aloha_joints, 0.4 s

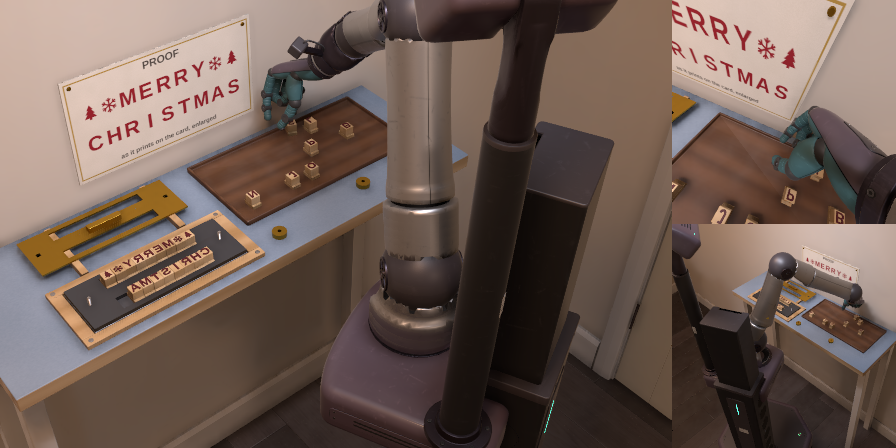R joints 56 24 4 99 51 44 -57, 461 -309 72, 14 35 -93, 92 -39 -1, 12, tips 15 28 124, 15 66 125, 6 44 74, -10 40 66, -22 39 60. Torso joints 567. Base. Camera -205 874 1013, 31 -68 -66, -90 -43 2
[0.982, 0.424, 0.065, 1.727, 0.895, 0.765, -0.995, 0.13, 0.015, 0.028, 0.124, 0.015, 0.066, 0.125, 0.006, 0.044, 0.074, -0.010, 0.040, 0.066, -0.022, 0.039, 0.060, 0.567, 0.000, 0.000, 0.000]

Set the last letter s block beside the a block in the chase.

[0.915, 0.437, -0.022, 1.763, 0.946, 0.463, -0.734, 0.12, 0.016, 0.028, 0.124, 0.015, 0.066, 0.125, 0.006, 0.043, 0.074, -0.010, 0.040, 0.066, -0.021, 0.039, 0.060, 0.567, 0.000, 0.000, 0.000]
